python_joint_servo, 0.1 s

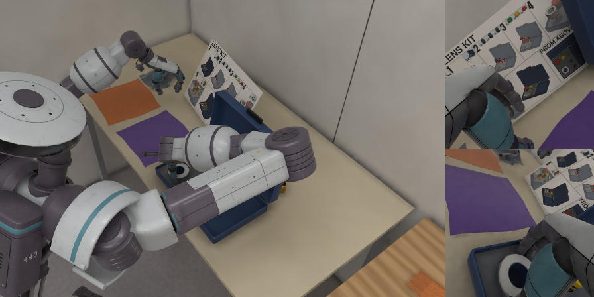R joints -51 145 56 129 37 -60 95, 590 -13 45, 0 0 -100, 94 34 0, 81, tips 21 5 153, 30 107 154, 6 107 154. L joints 84 38 -39 89 64 -78 -7, 850 204 162, 0 1 -100, -76 64 0, 48, tips 22 -24 153, 30 -92 155, 5 -93 155. Torso joints 418. Base. Camera -265 -681 1263, 61 34 -72, 50 -86 2
right.servo_j([-0.889, 2.525, 0.982, 2.253, 0.638, -1.044, 1.660])
right.gripper.move(0.081)
right.move_thumb(0.021, 0.005, 0.153)
right.move_index(0.030, 0.107, 0.154)
right.move_middle(0.006, 0.107, 0.154)
left.servo_j([1.461, 0.657, -0.672, 1.559, 1.121, -1.363, -0.129])
left.gripper.move(0.048)
left.move_thumb(0.022, -0.024, 0.153)
left.move_index(0.030, -0.092, 0.155)
left.move_middle(0.005, -0.093, 0.155)
torso.move(0.418)
base.move(0.000, 0.000, 0.000)

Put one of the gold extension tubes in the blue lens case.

right.gripper.move(0.085)
right.move_thumb(0.021, 0.006, 0.153)
right.move_index(0.030, 0.111, 0.154)
right.move_middle(0.006, 0.111, 0.154)
